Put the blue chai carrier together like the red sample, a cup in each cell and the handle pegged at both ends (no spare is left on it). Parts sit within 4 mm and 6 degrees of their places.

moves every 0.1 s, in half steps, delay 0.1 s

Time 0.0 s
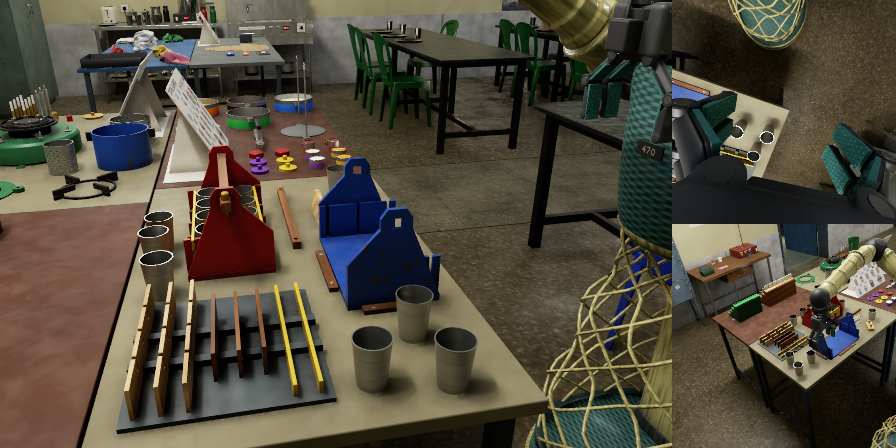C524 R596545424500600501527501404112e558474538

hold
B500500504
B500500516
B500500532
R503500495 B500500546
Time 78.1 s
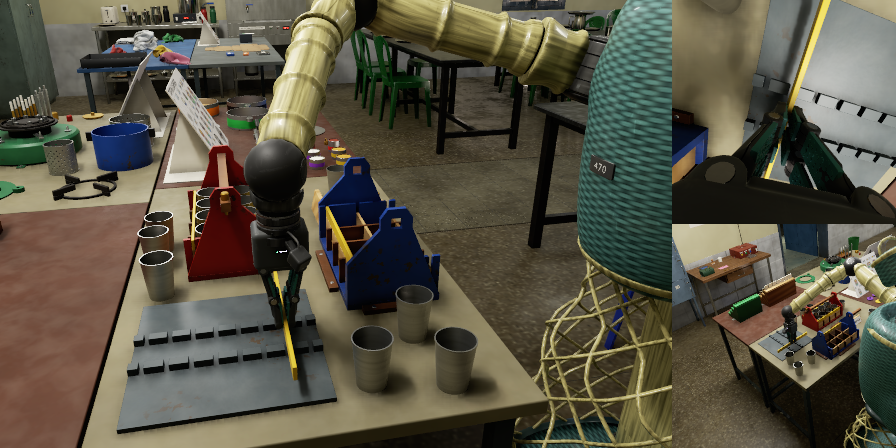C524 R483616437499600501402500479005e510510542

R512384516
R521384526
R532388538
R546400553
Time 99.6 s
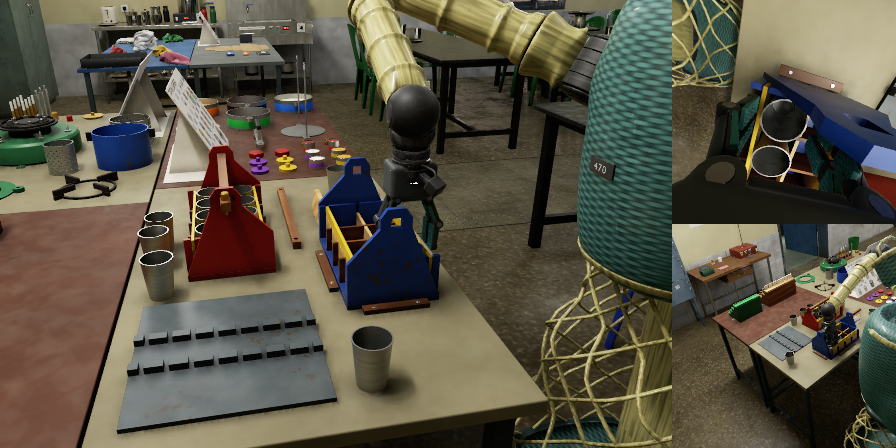C524 R535607478500600501402500479071e524500586

R500406500e530460522
R499388494e532454521
R496382483e531450509
R489396455e515452476
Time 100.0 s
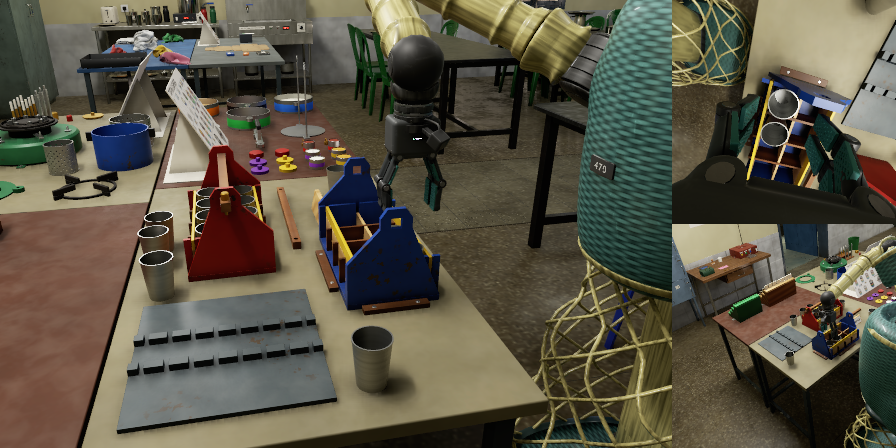C524 R535586477499600501402500479071e530491591

R481422420
R470454392
R467484378
R466500377
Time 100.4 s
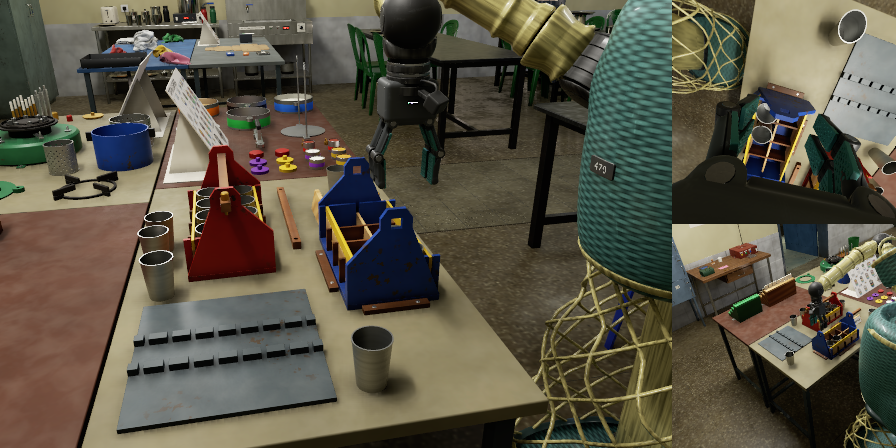C524 R530571459500600501402500479071e529482578

R466506377
R467516378
R467532382
R472558394
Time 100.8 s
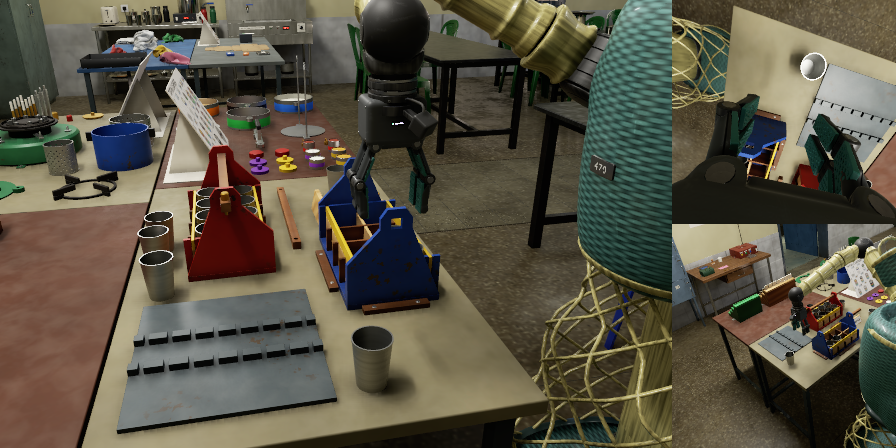C524 R522573433501600502402501479071e522482551

R476582409
R482598432
R488604458
R493592479
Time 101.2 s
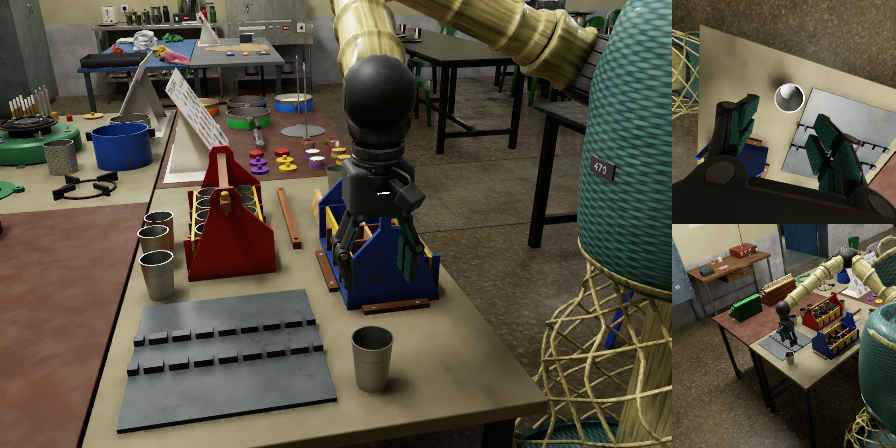C524 R517592415501600502402501479071e517492529

R498566492
R501540498
R502516500
hold
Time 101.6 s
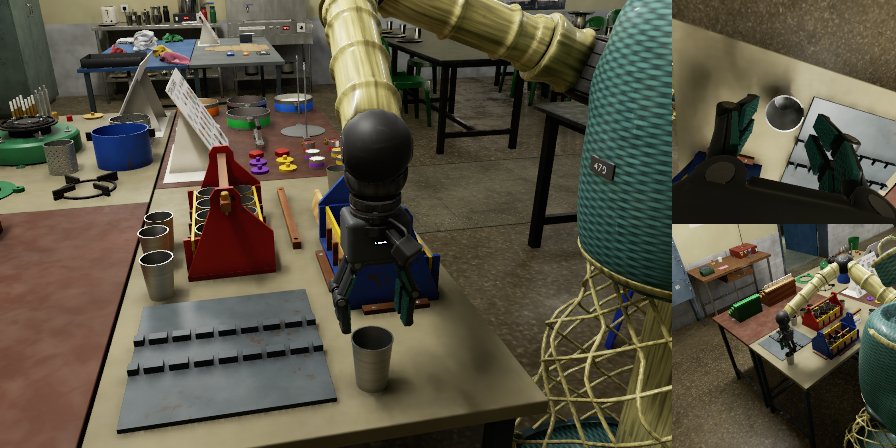C524 R517604413500600501402500479072e514499523

hold
hold
hold
R498518500
R498536500500502500500
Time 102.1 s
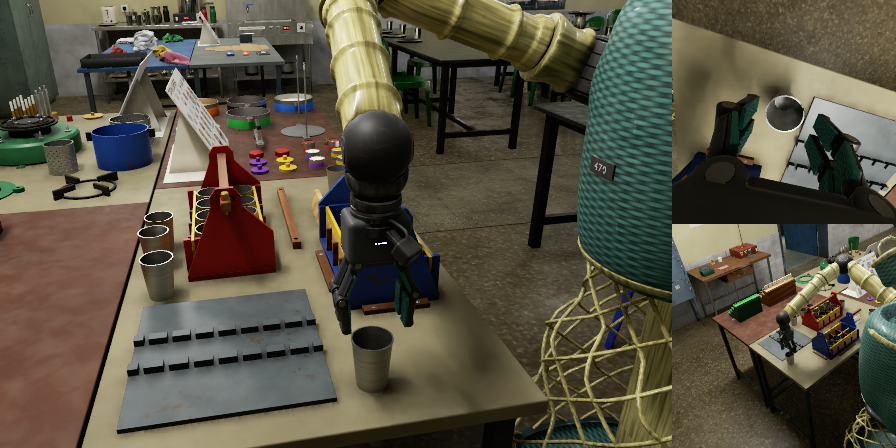C524 R517604413500600501402500479071e514499524

R498540500
R500532500
R502516500
hold
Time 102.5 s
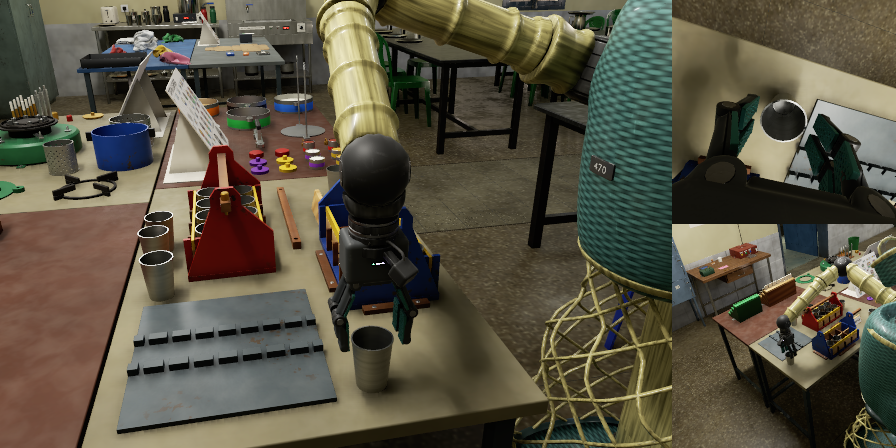C524 R516612413500600501402500480072e513503522

R500500500
hold
R500500500500500500477
hold
hold
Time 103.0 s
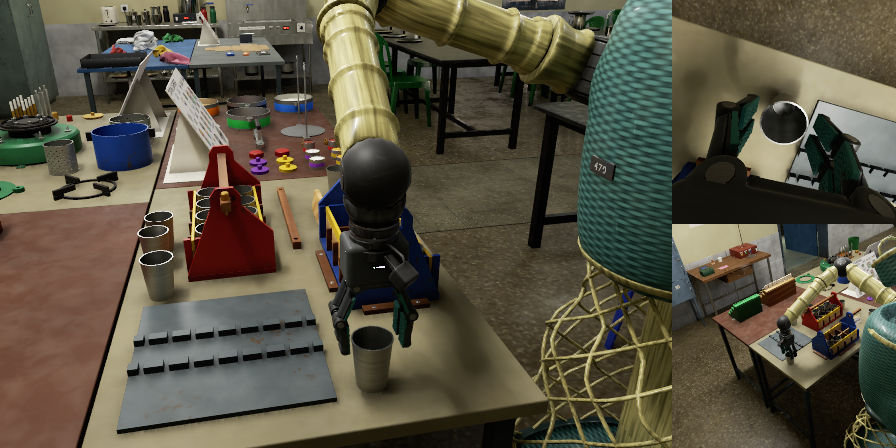C524 R516612413500600501402500480067e513504522

hold
R500496500
R500478500
R500452502
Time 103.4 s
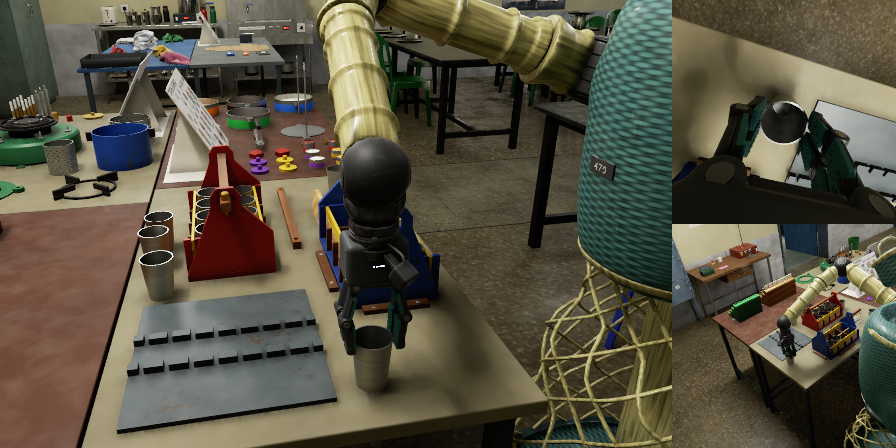C524 R516611413500600501402500480055e513504522

R501420506
R501394512
R500384527
R502386543
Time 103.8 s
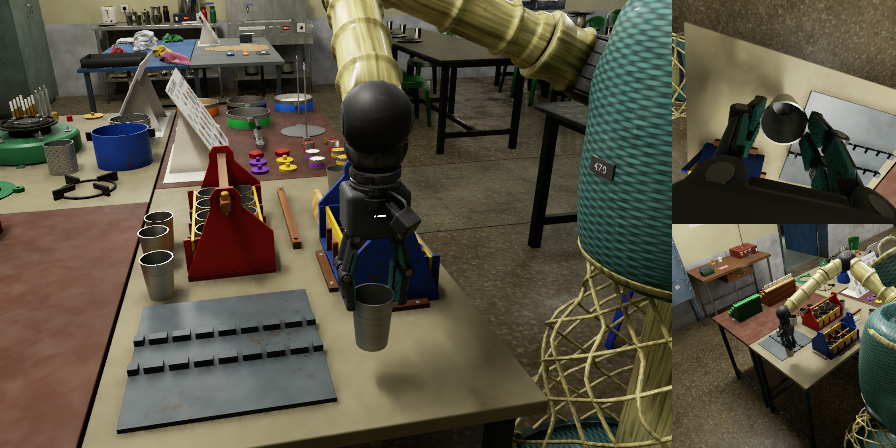C524 R516592415500600501402500480055e515495527

R502394561
R503406580
R503424596
R502440609502498500500
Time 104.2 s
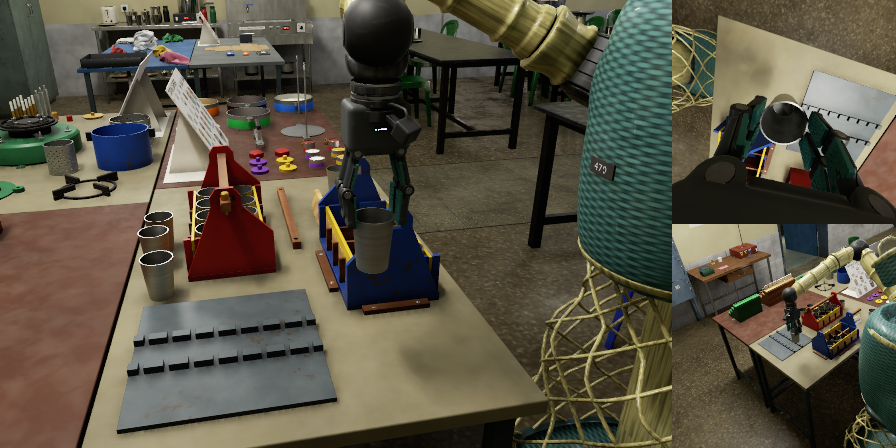C524 R517570430499600500402499480055e521483544

R501454617
R502464619
R502474621
R504492618e530520616
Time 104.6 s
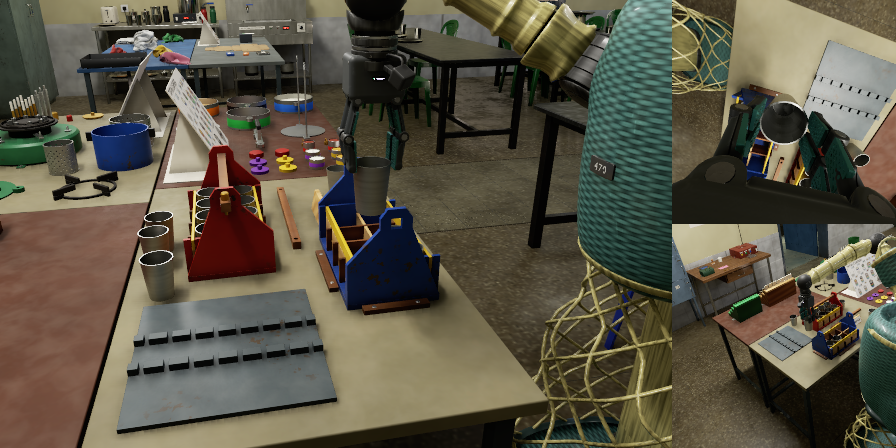C524 R517561456499600501402499479055e528480570

R502538594e515536589
R500588562
R501616529
R500620508
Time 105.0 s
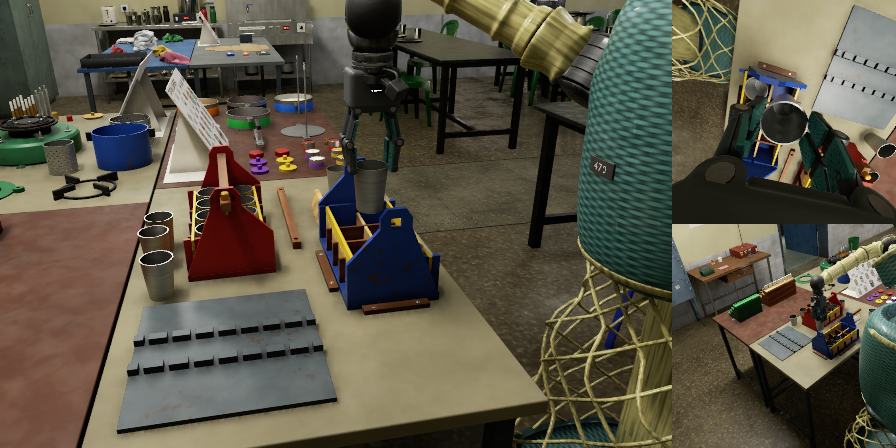C524 R518572474500600501402500479055e531486589

R502614500
R502604500
R500576500e477540491
R500548500
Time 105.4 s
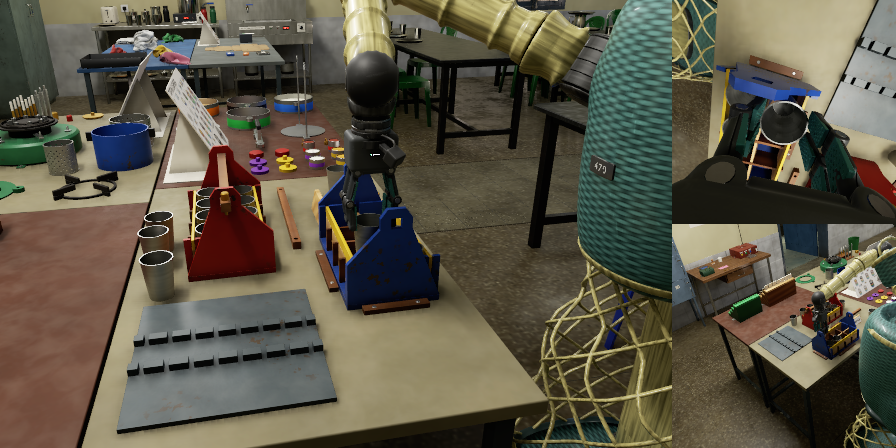C524 R518596474500600502402500479055e525496587

R500524500
hold
hold
hold
R500516500
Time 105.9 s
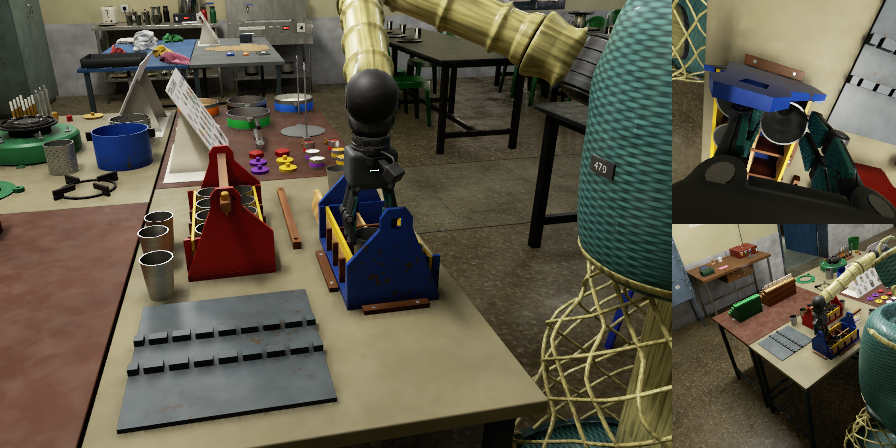C524 R518601474500600501402500479055e523500586

R500532500
R500534500
R500524498
R502514500
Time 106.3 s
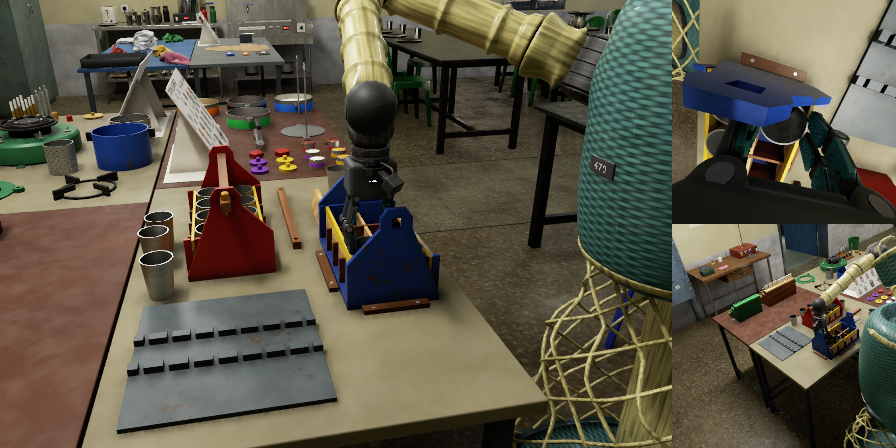C524 R518606474500600501402500479055e522502585

R502508500
hold
hold
hold
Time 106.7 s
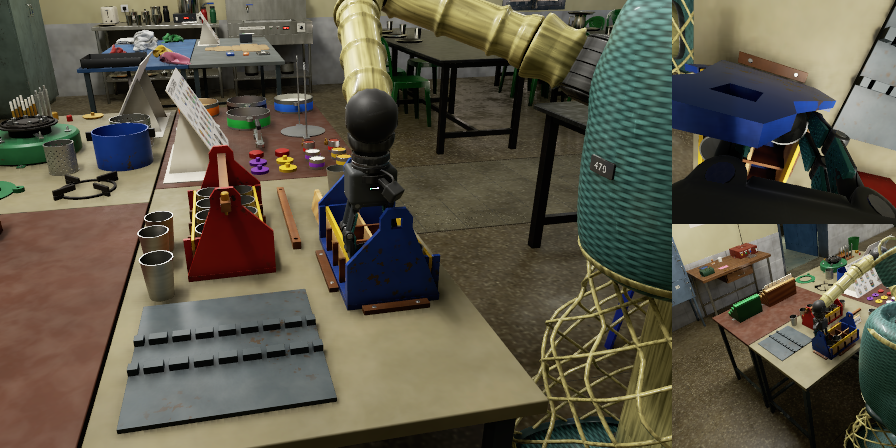C524 R518609474500600501402500479055e521503584

R500500500500498500510
R500500500500498500506
hold
hold
R500488500
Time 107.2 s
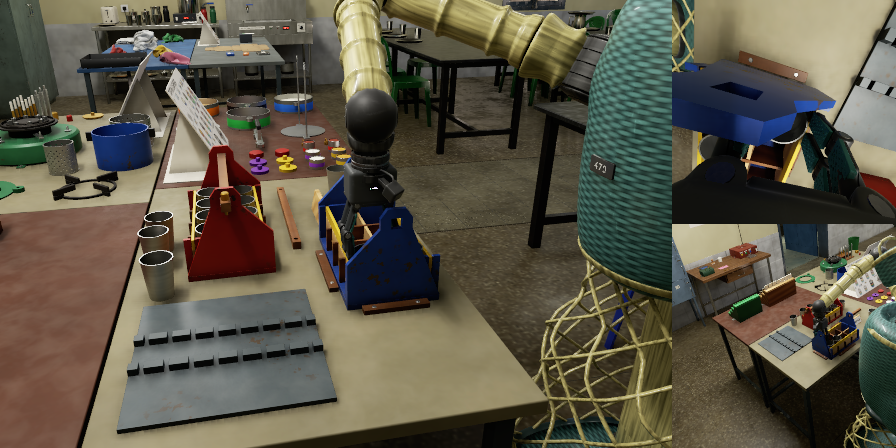C524 R518609474500600501402500478061e521503584

R500466500
R493438498
R479412497
R452402499
